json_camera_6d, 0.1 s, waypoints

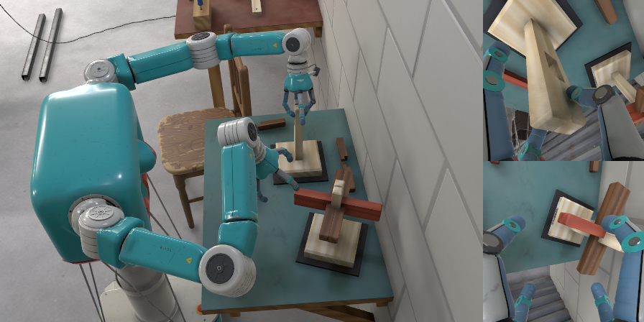R 88 44 1230, 45 46 76, 71 33 -62, 105, tips 0 -59 123, 59 0 124, 0 59 123, -59 0 123. L 174 -145 1488, 8 90 43, 100 -8 -3, 17, tips 0 13 122, 75 0 122, 0 -17 122, -79 0 121. Base. Camera 1252, -8 -67 -74
{"right": {"position": [0.088, 0.044, 1.230], "rotation": [0.536, -0.824, 0.185, 0.713, 0.325, -0.621], "gripper": 0.105, "thumb": [0.000, -0.059, 0.123], "index": [0.059, 0.000, 0.124], "middle": [0.000, 0.059, 0.123], "ring": [-0.059, 0.000, 0.123]}, "left": {"position": [0.174, -0.145, 1.488], "rotation": [-0.010, -0.426, 0.905, 0.996, -0.080, -0.027], "gripper": 0.017, "thumb": [0.000, 0.013, 0.122], "index": [0.075, 0.000, 0.122], "middle": [0.000, -0.017, 0.122], "ring": [-0.079, 0.000, 0.121]}, "base": [0.000, 0.000, 0.000]}

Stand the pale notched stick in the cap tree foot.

{"right": {"position": [0.088, 0.043, 1.230], "rotation": [0.536, -0.823, 0.188, 0.714, 0.323, -0.621], "gripper": 0.105, "thumb": [0.000, -0.059, 0.123], "index": [0.059, 0.000, 0.123], "middle": [0.000, 0.059, 0.123], "ring": [-0.059, 0.000, 0.123]}, "left": {"position": [0.174, -0.145, 1.488], "rotation": [-0.001, -0.427, 0.904, 0.997, -0.073, -0.034], "gripper": 0.003, "thumb": [0.000, 0.005, 0.119], "index": [0.075, 0.000, 0.122], "middle": [0.000, 0.002, 0.114], "ring": [-0.077, 0.000, 0.122]}, "base": [0.000, 0.000, 0.000]}
